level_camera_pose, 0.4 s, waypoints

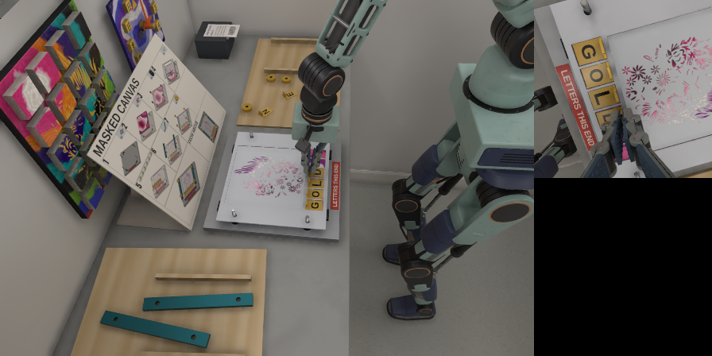R 62 732 611, -4 100 6, -99 -5 13, 3. Base. Camera 799, -5 78 62, 100 6 0
R515683403496600506401495513003 B500500500

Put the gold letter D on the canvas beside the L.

R515684403500600500401500514000
